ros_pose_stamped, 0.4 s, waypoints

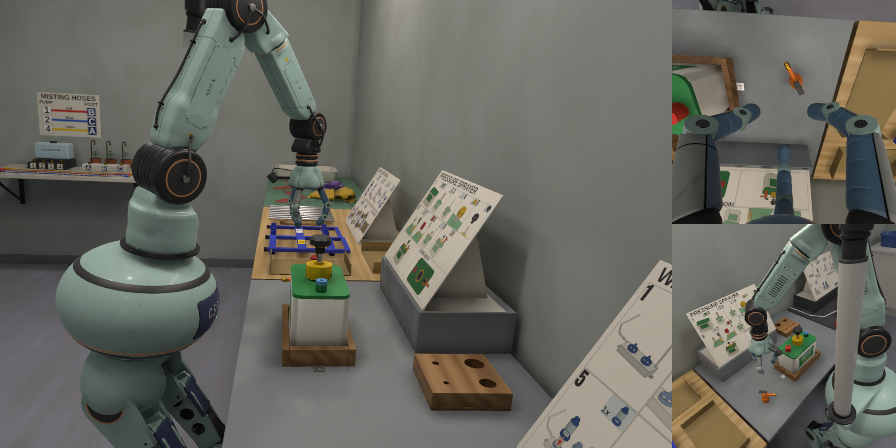R 241 279 974, 1 -1 -100, 32 95 -1, 62, tips 0 -39 146, 34 19 146, -34 20 146. Base. Camera 364 -1064 1278, -3 97 -22, 100 4 5
pose: {position: {x: 0.2406, y: 0.2789, z: 0.9740}, orientation: {x: 0.162, y: 0.987, z: -0.004, w: 0.004}}
gripper: {position: 0.0617}
thumb: {thumb_x: 0.0000, thumb_y: -0.0388, thumb_z: 0.1461}
index: {index_x: 0.0337, index_y: 0.0191, index_z: 0.1464}
middle: {middle_x: -0.0336, middle_y: 0.0197, middle_z: 0.1462}
base: {forward: 0.0000, left: 0.0000, turn_left: 0.000}

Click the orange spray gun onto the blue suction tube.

pose: {position: {x: 0.2349, y: 0.3081, z: 0.8816}, orientation: {x: 0.165, y: 0.986, z: 0.001, w: 0.004}}
thumb: {thumb_x: 0.0000, thumb_y: -0.0389, thumb_z: 0.1460}
index: {index_x: 0.0338, index_y: 0.0191, index_z: 0.1464}
middle: {middle_x: -0.0336, middle_y: 0.0199, middle_z: 0.1461}
